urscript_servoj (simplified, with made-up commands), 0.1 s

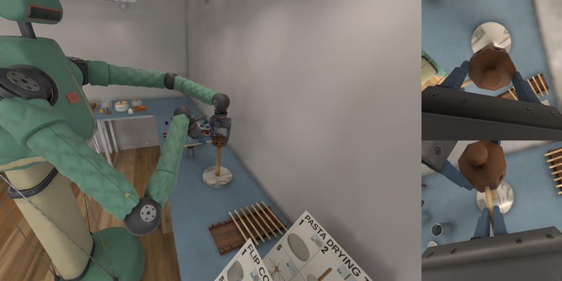R joints 42 27 -55 119 25 -98 -124, 725 -26 279, 55 6 -84, 10 -100 0, 9. L joints 80 24 -88 90 79 -88 118, 819 -16 293, 1 1 -100, 78 -62 0, 83. Torso joints 871. Base. Camera 534 -930 789, 22 85 -48, 97 -23 3
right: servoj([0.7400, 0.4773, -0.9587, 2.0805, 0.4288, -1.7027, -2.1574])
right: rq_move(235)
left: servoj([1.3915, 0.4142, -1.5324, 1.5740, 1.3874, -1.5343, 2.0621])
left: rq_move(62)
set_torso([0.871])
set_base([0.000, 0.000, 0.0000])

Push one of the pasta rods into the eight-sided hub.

right: servoj([0.7417, 0.4767, -0.9604, 2.0760, 0.4233, -1.6955, -2.1599])
right: rq_move(255)
left: servoj([1.3874, 0.4146, -1.5315, 1.5718, 1.3919, -1.5317, 2.0578])
left: rq_move(84)
set_base([0.000, 0.000, 0.0002])
